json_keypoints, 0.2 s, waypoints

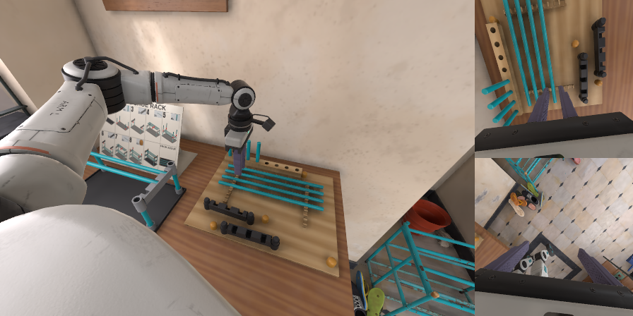R 300 -420 266, 0 0 -100, -57 -82 0, 128. L 501 351 134, 1 1 -100, -93 -36 -1, 25. Base. Head 40 40. Camera 135 55 573, 59 49 -64, 64 -77 0
{"right": {"points": [300.1, -420.2, 385.9, 342.6, -359.2, 266.1, 258.1, -480.8, 265.7]}, "left": {"points": [499.5, 349.5, 254.4, 479.8, 342.6, 134.1, 521.7, 358.9, 134.7]}, "base": [0.0, 0.0, 0.000], "head": [0.699, 0.696]}

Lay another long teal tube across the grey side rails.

{"right": {"points": [300.1, -420.2, 386.1, 342.6, -359.1, 266.3, 258.1, -480.6, 265.8]}, "left": {"points": [514.5, 332.2, 221.1, 494.5, 324.4, 100.9, 536.5, 340.6, 101.3]}, "head": [0.696, 0.696]}
